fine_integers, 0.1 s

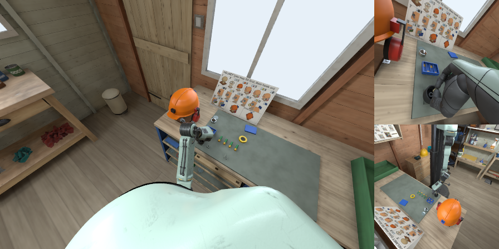R 393 -385 66, 11 -2 -99, -19 -98 0, 0, tips 22 43 129, 25 67 131, 8 53 78, -13 50 69. Base. Head -36 52. Camera 91 -44 780, 50 -36 -78, -59 -81 0
39279,-38529,6626,31112,-3056,1673,0,2247,4305,12879,2500,6702,13102,837,5332,7839,-1332,5022,6943,0,0,0,-6258,9018

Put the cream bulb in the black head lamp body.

39281,-38537,5615,31110,-3050,1678,1,2314,4764,12681,2565,6277,12895,836,5333,7829,-1330,5025,6934,1,0,-2,-6234,9018
